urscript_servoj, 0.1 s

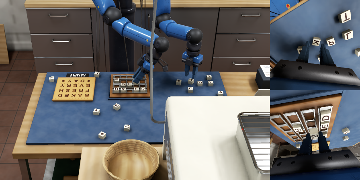R joints -48 35 54 -24 -111 132, 455 79 85, 3 -53 -85, 100 5 1, 23. L joints 25 -1 108 0 -107 -61, 391 362 65, 0 -1 -100, 59 81 0, 32. Torso joints 793. Base. Camera 2104 35 1203, -81 2 -58, 2 100 1
servoj([-0.8429, 0.6035, 0.9423, -0.4161, -1.9328, 2.2977]) # right
rq_move(194) # right
servoj([0.4439, -0.0237, 1.8854, 0.0072, -1.8619, -1.0671]) # left
rq_move(169) # left
set_torso([0.793])
set_base([0.000, 0.000, 0.0000])

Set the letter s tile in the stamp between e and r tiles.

servoj([-0.8427, 0.6193, 0.9125, -0.3877, -1.9440, 2.3475]) # right
rq_move(255) # right
servoj([0.4479, -0.0197, 1.8799, -0.0045, -1.8597, -1.0849]) # left
set_base([0.000, 0.000, -0.0002])
